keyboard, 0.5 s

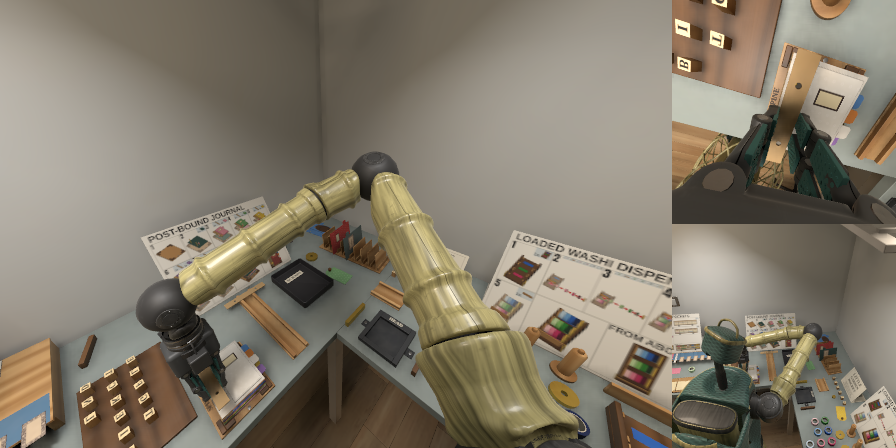R -278 545 256, 5 100 -5, 66 0 75, 23. Base. Head -29 30. Camera 635, 0 50 87, 100 0 0

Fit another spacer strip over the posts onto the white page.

> a1 f26 x5
